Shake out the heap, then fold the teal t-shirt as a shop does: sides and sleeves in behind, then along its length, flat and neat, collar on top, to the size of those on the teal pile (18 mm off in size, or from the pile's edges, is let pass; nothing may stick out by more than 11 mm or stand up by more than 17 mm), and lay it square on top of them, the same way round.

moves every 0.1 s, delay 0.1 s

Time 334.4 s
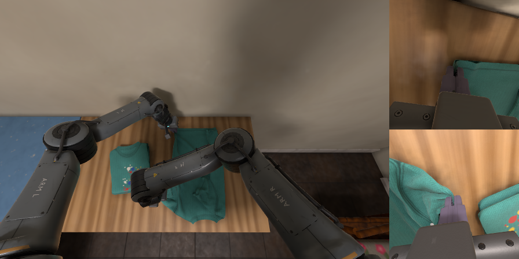C566 R458691252491600500400491500003e527593278 L473698337520598504598480501004e419595282 E500566

R519477501500499496500 L510488501501499504500
R519477500500499497500 L510488501501499504500
R520480499 L509491500501500504500
R522483500e516484510 L511493500500500504500
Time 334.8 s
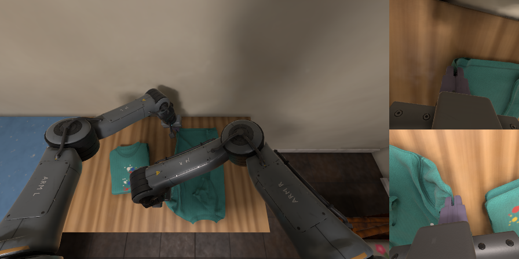C566 R466681252495600500400495499003e533588282 L477693337514599506599486501004e423592284 E500566

R523485500500500500500e514477510 L510493500500500504500
R523487501500500501500e519480510 L510493501500500503500
R524491500499500503500 L510496500500500503500
R525494500499500504500 L512498499500500503500
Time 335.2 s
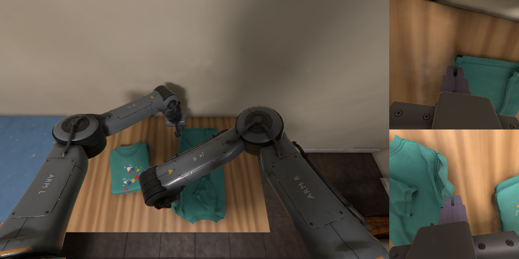C566 R477675252494600500400494499003e543580287 L482690337509599506600491500004e430590286 E500566

R525495500500500505500 L512498500500500504500
R525496500500500506500 L511498500500500504500
R525499500500500508500 L511499500500500503500
R525503499500500510500e557515497 L511501500500499502500
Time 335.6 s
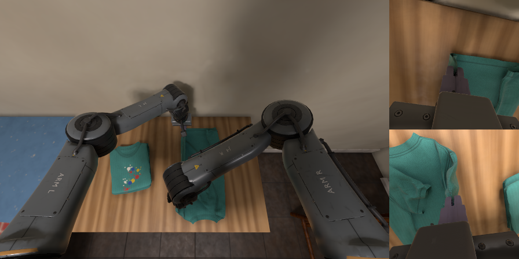C566 R488673252485599500401485499003e561580289 L487689337503600506600497500004e438590286 E500566

R525505499500500511500 L512502500500499502500
R525506500500500511500 L512503499500500502500
R524510500500500511500 L511505500500500503500
R523513500500500512500 L509507500500500503500
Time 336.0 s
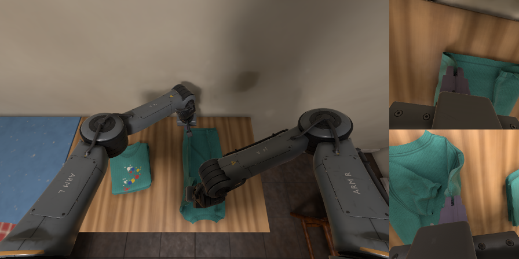C566 R499675252469595499405469499003e588588283 L492690337500600506600500501004e446591286 E500566

R523515499499500512500 L510507500500500502500
R521515500500500512500 L510507500500500502500
R517517501500500510500 L508507500500500502500
R515519500500500508500 L507507500
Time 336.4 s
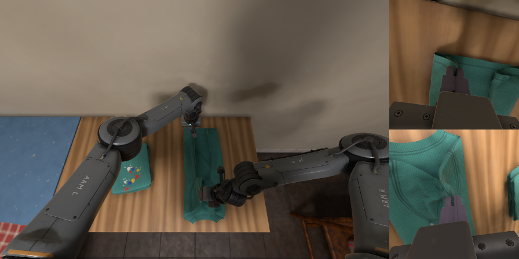C566 R509682252453588499412453500003e613594267 L496694337497600505600503500004e456593283 E500566

R512520500500500508500 L505508501
R512520500500500508500e520507477 L506508500500500501500
R513520500501500508500e516505480 L506508500
R513518500501500507500 L506507500501500501500
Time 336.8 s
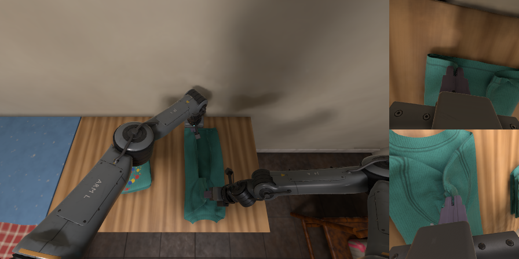C566 R515691252443582499418443500003e622597257 L499697337496600505600504500004e464596280 E500566

R507511500500500505500 L503504500
hold
hold
hold
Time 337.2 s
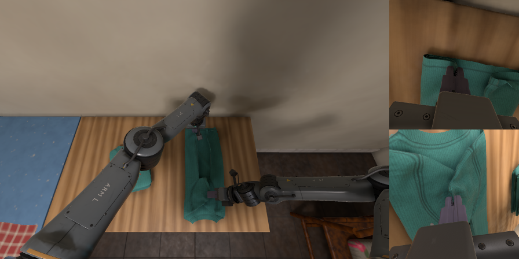C566 R517695252438579499421438500003e624598254 L500699337495600506600505500004e466597279 E500566

hold
hold
R503505500 L500504500499499500500e514503493
R505509499501500500500 L501506500e523506488
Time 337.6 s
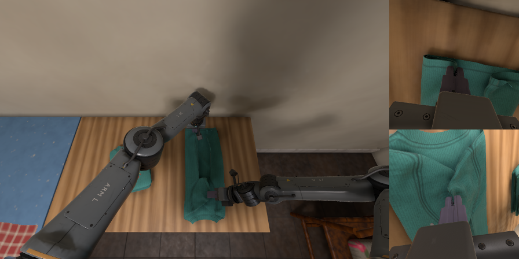C566 R518696253438579499421438500003e624598254 L500699337495600505600505501004e469597278 E500566

R504507498 Le515505492
L501501500e505501498
R499500501 L499500501
hold
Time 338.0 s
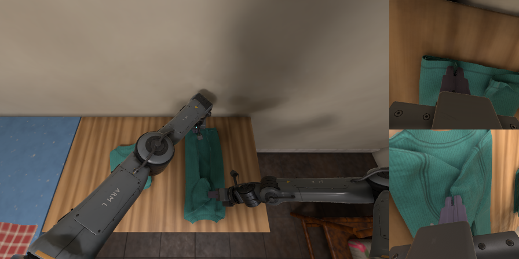C566 R519697252438579500421438499003e624599254 L501700337495600505600505501004e472598276 E500566

hold
hold
hold
R500500500500500500513 L500500500500500500514
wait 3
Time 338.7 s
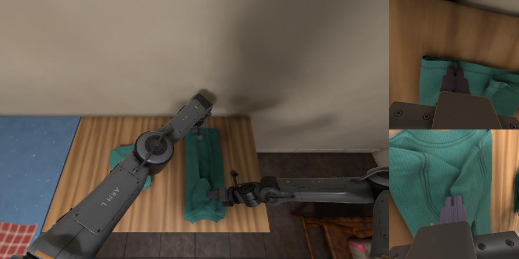C566 R519697252439579500421439499003e624599254 L501700337495600505600505501011e472598276 E500566

hold
hold
hold
hold
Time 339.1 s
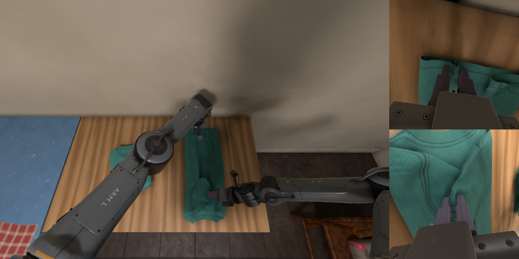C566 R519697252439579500421439499016e624599254 L501700337495600505600505501018e472598276 E500566

hold
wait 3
R505499500500500496500 L505500500501500499500e500501499
R509499501500500492500 L509499500501501498500e497501500
R511499501500500491500 L510499499501501497500e492501504
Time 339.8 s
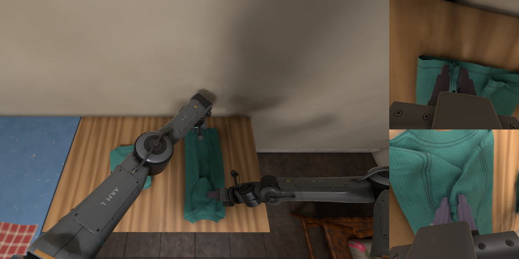C566 R521697252443582500418443499016e624597255 L503700337497600506600503500018e472598276 E500566

R511498500500500491500 L509497500501500496500e484500507
R510495500499500494500 L507492499501500496500e470498512
R510492501499500496500 L506487498501500495500e462496514
R510489501500500497500 L505484498501500494500
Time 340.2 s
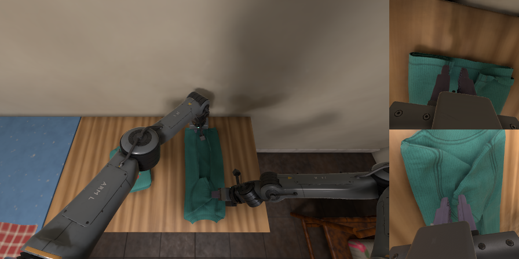C566 R525695252451587499413451500016e624594256 L506696337503600508600497500018e460597281 E500566

R510489502 L503484496501501494500
R509490502500500498500 L497484493501507496500
R507490504 L490483491501514498500
R506489504500500498500 L486483490501516498500
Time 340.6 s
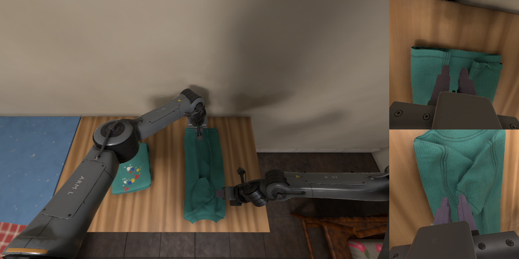C566 R529690254454589500411454500016e627590254 L505689334510599509599491489018e444595284 E500566

R507489504 L487484489501516498500
R507489504500500498500 L487484489501517499500
R507489504 L487484489501517499500
R506489505500500498500 L486484489501517498500
